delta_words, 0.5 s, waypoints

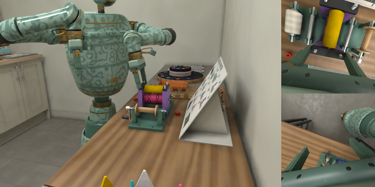R -259 164 868, 0 100 0, -31 0 95, 110. L -1 267 1009, 20 98 -6, -28 0 -96, 89. Base. Camera 424, -1 30 95, 100 3 0

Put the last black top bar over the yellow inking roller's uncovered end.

R right 0 L down 8 close 8 B500500500
